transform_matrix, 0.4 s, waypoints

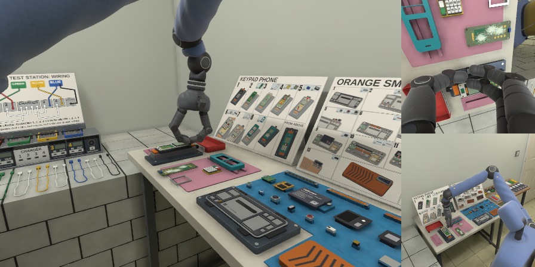R 712 -21 62, -16 8 -98, -90 39 18, 0, tips 0 -12 159, 15 11 161, -15 7 159. Base. Camera 209 -686 303, 62 74 -25, 76 -65 -3
matrix: -0.400 -0.903 -0.156 0.712 -0.916 0.392 0.081 -0.021 -0.012 0.175 -0.984 0.062; gripper: 0.000; thumb: 0.000 -0.012 0.159; index: 0.015 0.011 0.161; middle: -0.015 0.007 0.159
base: 0.000 0.000 0.000

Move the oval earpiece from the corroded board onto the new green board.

matrix: -0.402 -0.886 -0.232 0.743 -0.915 0.380 0.134 0.034 -0.031 0.266 -0.963 0.058; thumb: 0.000 -0.010 0.158; index: 0.015 0.007 0.160
base: 0.000 0.000 -0.001
